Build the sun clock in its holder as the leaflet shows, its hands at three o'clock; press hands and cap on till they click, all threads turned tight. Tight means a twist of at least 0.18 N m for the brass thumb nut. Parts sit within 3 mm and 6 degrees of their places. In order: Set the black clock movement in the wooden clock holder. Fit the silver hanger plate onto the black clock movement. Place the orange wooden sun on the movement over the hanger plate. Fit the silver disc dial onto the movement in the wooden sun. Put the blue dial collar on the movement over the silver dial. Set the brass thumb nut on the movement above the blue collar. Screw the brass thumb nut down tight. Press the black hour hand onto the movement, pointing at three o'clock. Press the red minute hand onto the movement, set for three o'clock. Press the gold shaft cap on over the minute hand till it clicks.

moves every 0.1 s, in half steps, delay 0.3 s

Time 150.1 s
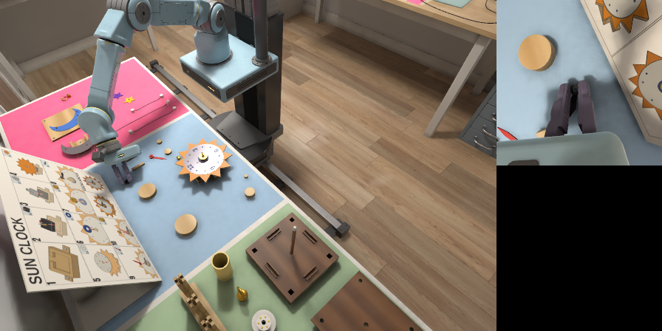C552 R395676378529571436409500458012e410592470

hold
hold
R537482507503488501500
R577466514503476503500
R596460518503472503500
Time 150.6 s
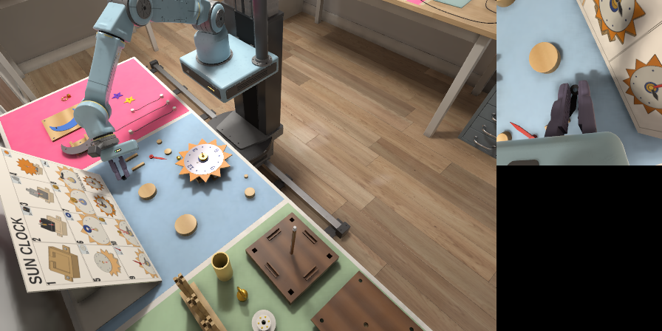C552 R396673378530571436409500458012e411590470

R596466519503472501500
R596472519502472499500
R599474520502470499500
R599478520500470500500
R599480520500470500500
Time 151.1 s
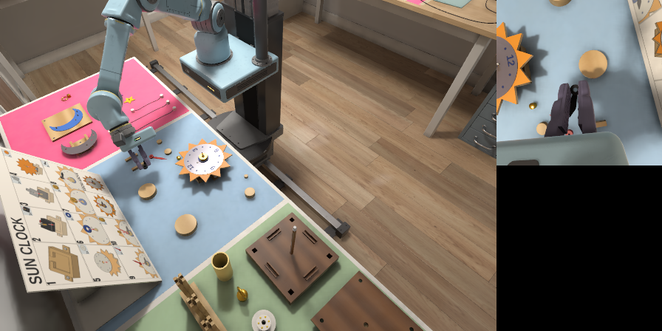C552 R419664383543573446422500438012e420580473

R599484520499470498500
R599492520499470498500
R590496520499472496500
R573500516499478496500
R542502509499488498500
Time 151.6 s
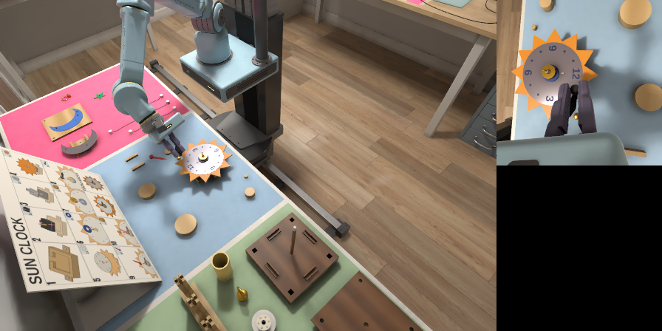C552 R448659389557572461444500417012e428575474

R514500503500496500500
hold
hold
hold
hold
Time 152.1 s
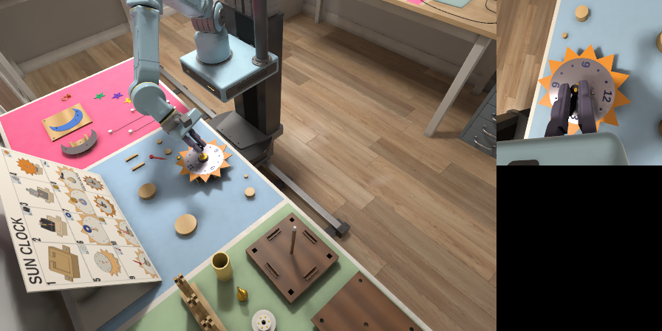C552 R456659391561571466451500413012e431575474

R500508500
R500516500
R500520500
R500518500
R500512500
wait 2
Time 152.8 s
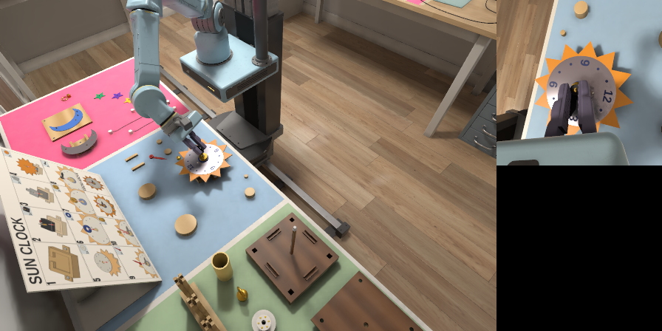C552 R456663391561571466451500413012e430577472

hold
R501504502
R501508502
R500510500
R500508500
R500506500
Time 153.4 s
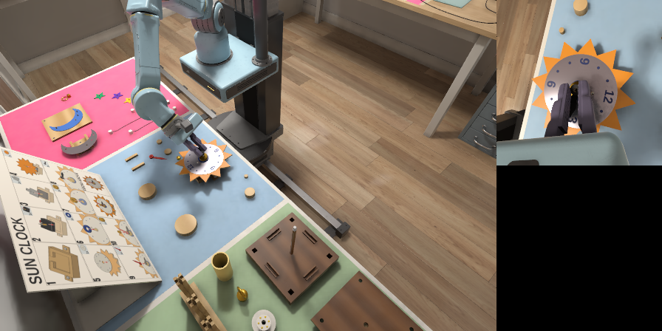C552 R456664391561571466451500413012e429577472

hold
hold
hold
R500506500
R499512498
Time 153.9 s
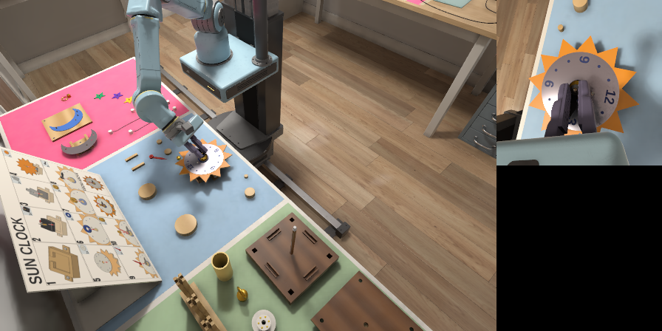C552 R456666391561571466451500413012e429578471

R499518498
R500524500
R500524500
R500522500
R500514500
R500504500
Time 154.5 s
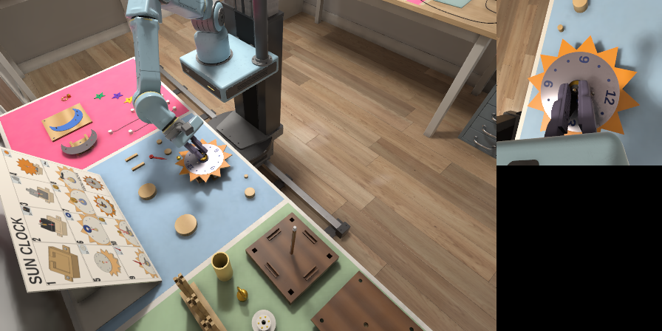C552 R456666391562570465451500413012e428579471

R500498500
R500492500
hold
R500494500
hold
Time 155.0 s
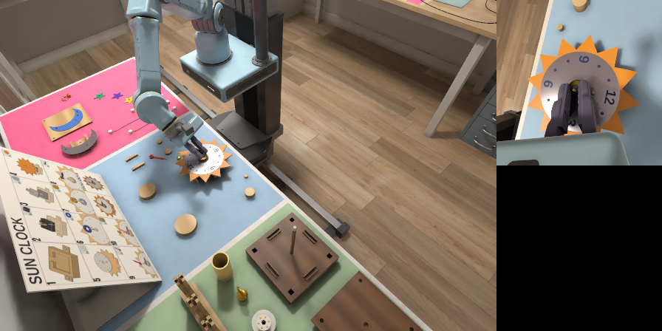C552 R456666391561571466451500413012e429578471

hold
R500502500
R500506500500500500510
R499506498
R499502498
hold
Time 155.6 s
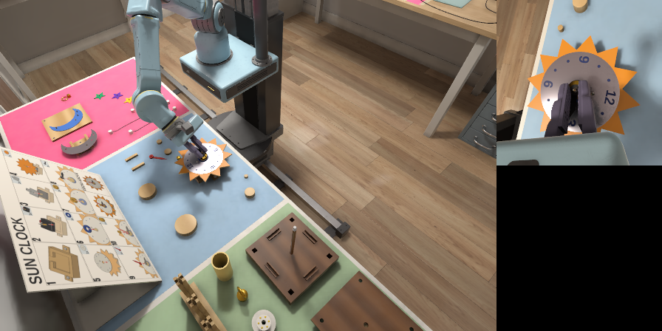C552 R456666391561571466451500413013e429578471

R500498500
R499494498
R499486496500500500506
R499470496
R499458498
R499468498
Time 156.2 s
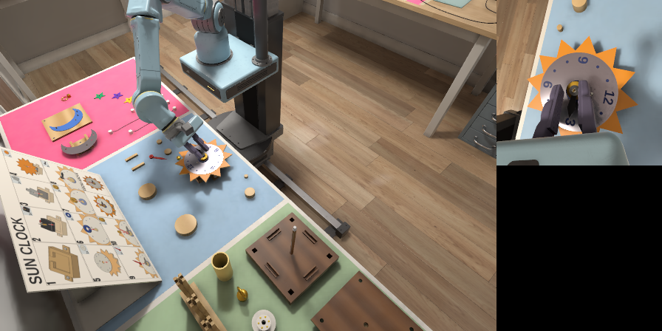C552 R456665390561571466451500413022e429578471

hold
hold
hold
R459500510500502500500
R419500520500504500503
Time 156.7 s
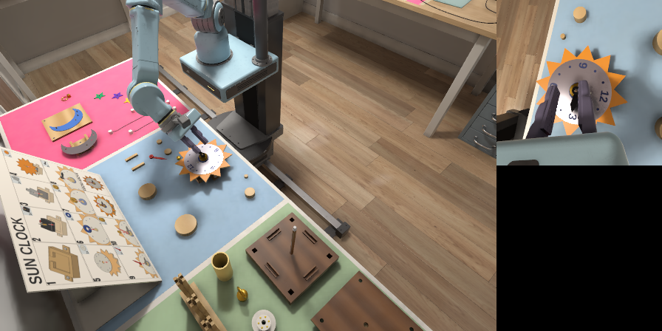C552 R455659390561571466451500413028e431575473

R398506524500506500500
R406514523500504500504
R405522521502504499500
R405526521502504499500
R409532521500504500500
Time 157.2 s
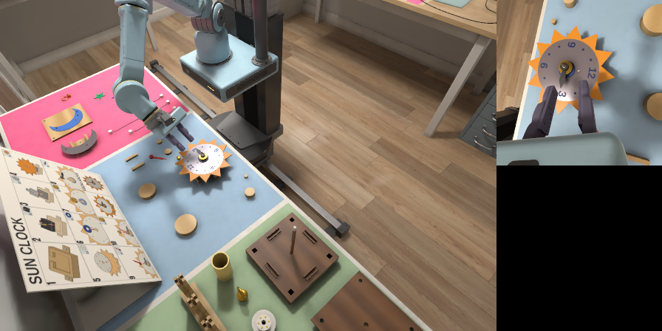C552 R437660394560571464448500414032e421575476

R411536521500506500500
R423536518
R436536517
R463522509500502500500
hold
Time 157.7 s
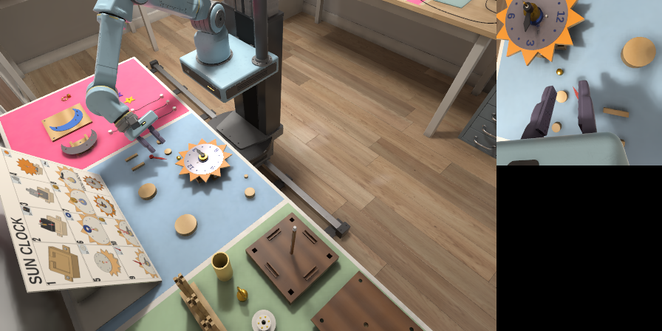C552 R414668399559571462445501417032e408582478

R502500499
hold
R501502502500500500494
R504516505500502500500
R507530508500502500492
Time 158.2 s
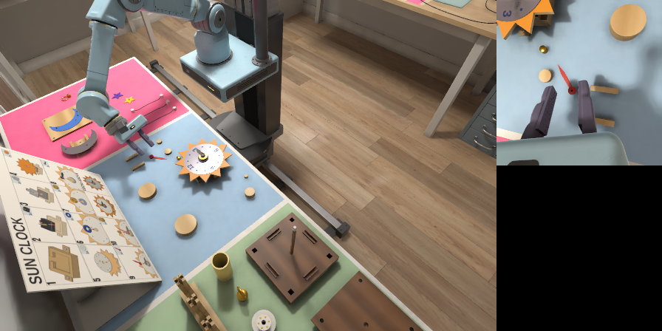C552 R408672401559571461444501417032e405584478

R508532510
R507526508
R504520505
R501516504
hold
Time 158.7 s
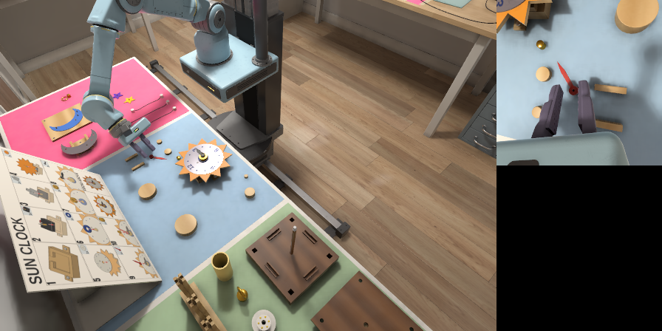C552 R409678403558571461443501418023e403586477

hold
R500500500
R500500500501502502477
hold
R500500500500500500500
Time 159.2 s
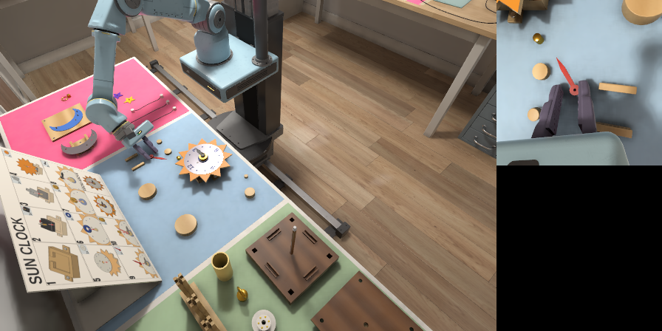C552 R410680403558571461443501418023e403587477

hold
hold
hold
R500494500
R502484499
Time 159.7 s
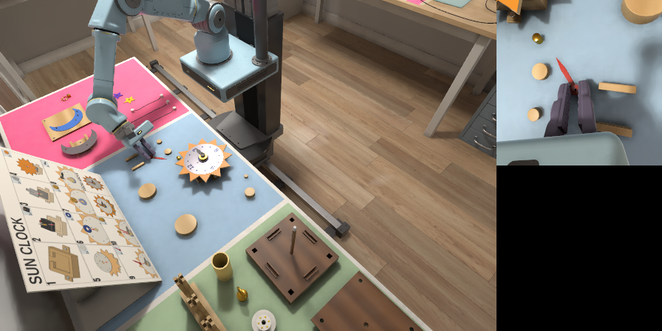C552 R409680403558571460443501418012e403587477

R502474499
R500466500
R500470500
hold
hold
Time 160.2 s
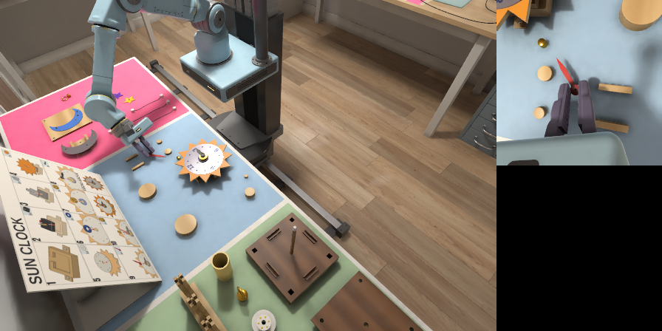C552 R410675403558572460443501418012e405584478

hold
hold
R509486496488484518500
R519474494474466536500
R526470494470458544500
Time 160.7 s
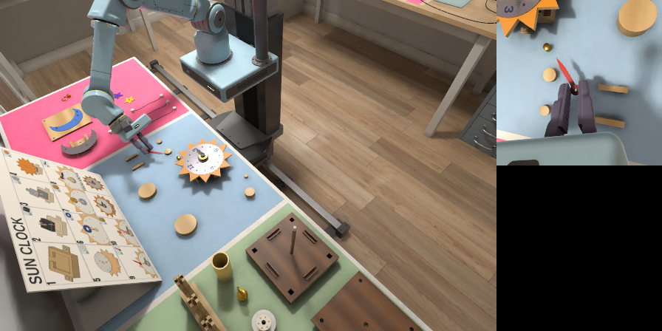C552 R410673403558571460443501418012e405582479

R522480495473460545500
R521484494475458545500
R524486495477456544500
R521490494479456545500
R522490495481456544500
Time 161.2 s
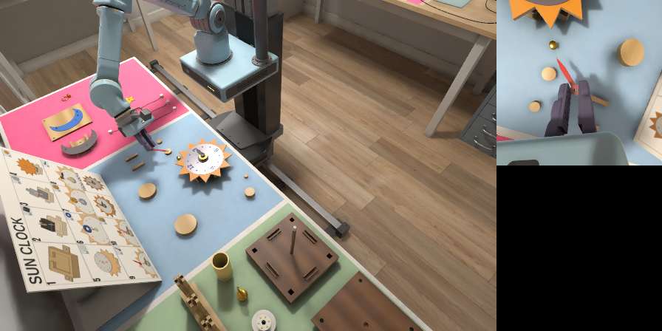C552 R415667402543581460482464409012e412574482

R524490495485454543500
R524492495486452545500
R524494495488454544500
R521492494490454545500
R522492495495450545500
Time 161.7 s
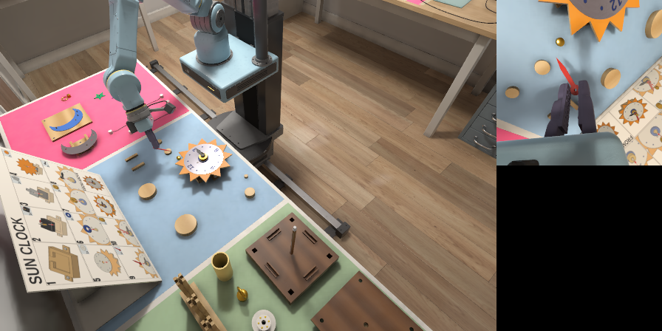C552 R422664400525588460540453421012e421568483

R524494495496450545500
R522494495498452542500
R522494495499452541500
R522496495502450542500
R522496495505450543500
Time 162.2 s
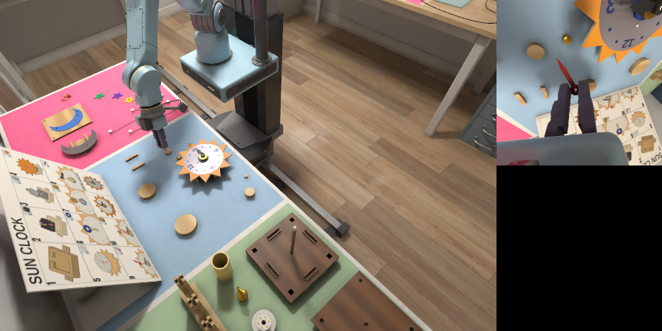C552 R428662399505592461588478458012e434565482

R522496495506450543500
R524496495510450541500
R522496495512450540500
R524496495515450542500
R524496495516450541500
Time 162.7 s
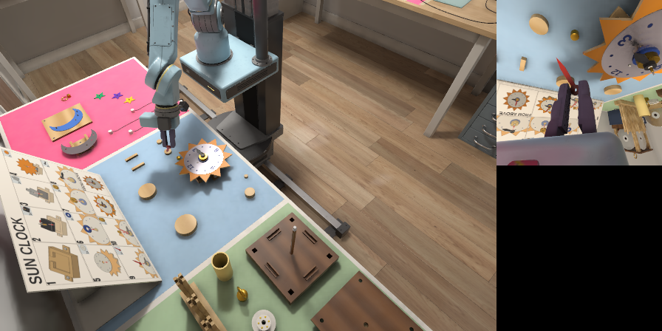C552 R433661397488593464599513499012e448565480

R522498495518450540500
R523496497522450539500
R525496497524452538500
R522498495526452537500
R522498495528454536500
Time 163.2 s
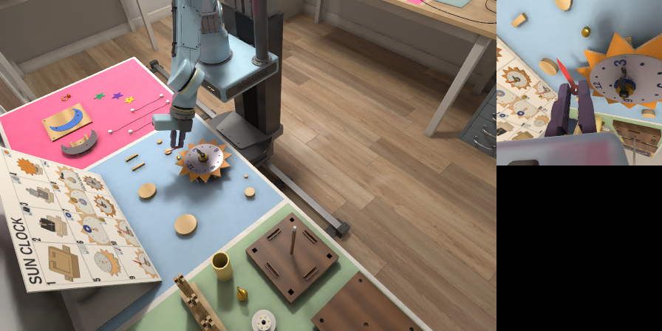C552 R440660396469590469576543548012e460567478

R522496495530454537500
R525498497532454537500e539518491
R522500495533456534500e537520489
R523498497535456533500
R523500497539458534500
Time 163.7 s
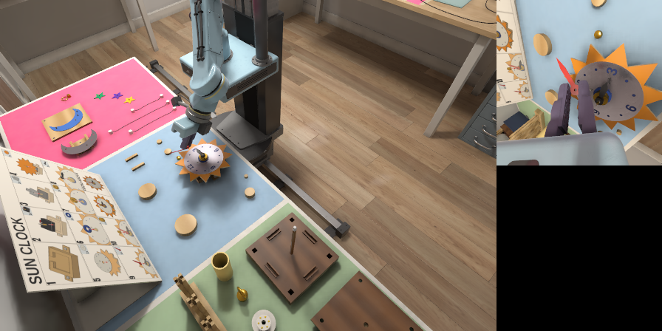C552 R446660395451584474530544585012e469571476

R525498497541458533500
R524502495543458532500
R522502495539464527500
R512502497524478516500
R504500500509492507500
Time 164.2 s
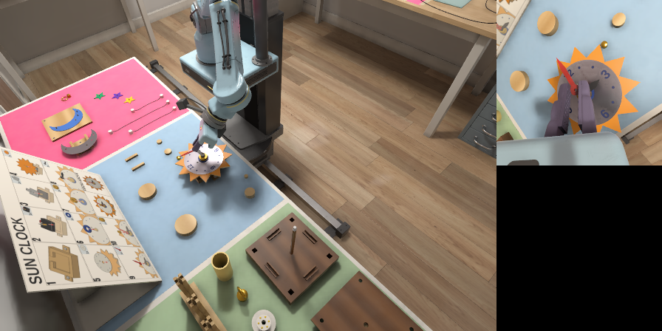C552 R452659394434573481479507598012e477578473

hold
hold
R500510500
R500518500499500498500
R500516500
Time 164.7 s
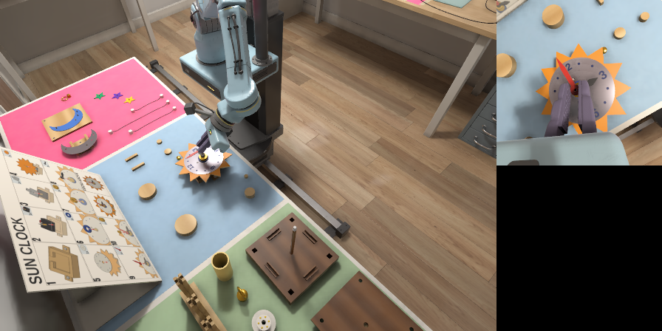C552 R454660394432571482473498596012e480580472

R500506500
hold
hold
hold
R499502498
R501506497
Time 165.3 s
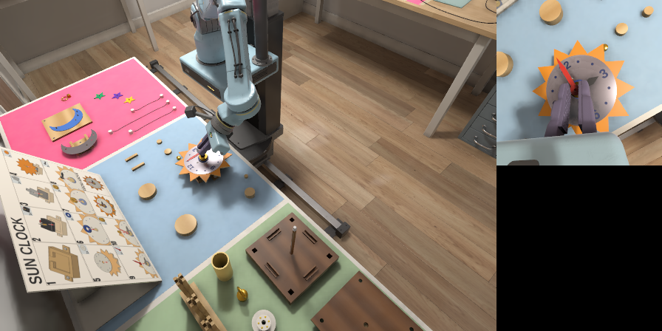C552 R454662394432571482473498596012e480581471

R500510500
R500510500
R500508500
hold
hold
R500504500
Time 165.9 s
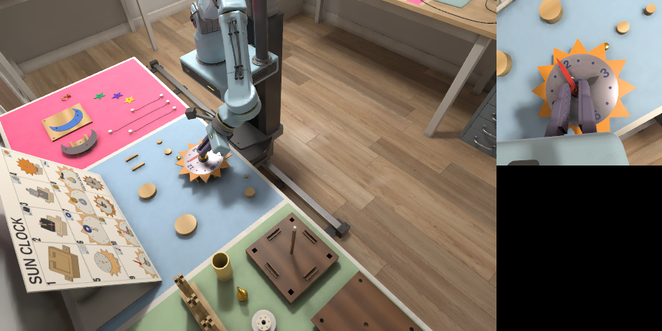C552 R454663394432571482473499596012e480582471

R500502500
R498498501
hold
R500502500
R500506500
R500506500
hold
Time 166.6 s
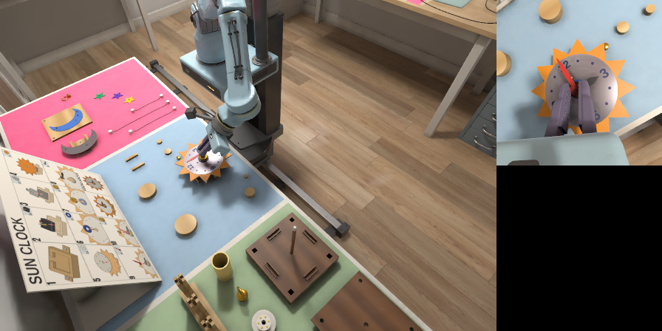C552 R454663394432571482473498596012e480582471

hold
R500506500
R500514500
R500518500
R500524500
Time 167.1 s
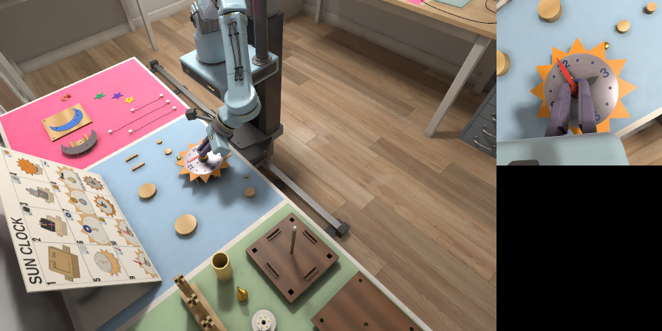C552 R454665394432571482473498596012e480583470

R500524500
hold
R500514500
R500504500
R500498500
R500494500
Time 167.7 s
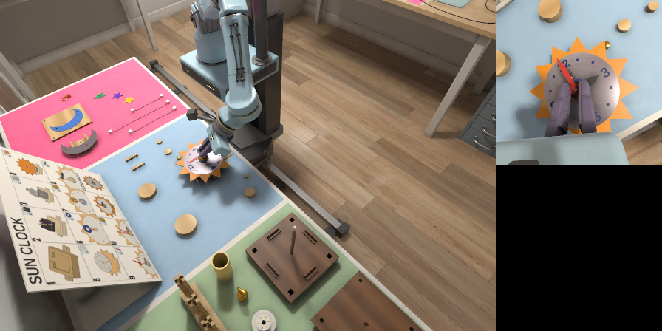C552 R454665394432570481473499596012e481583470

R500492500
hold
hold
hold
R500502500
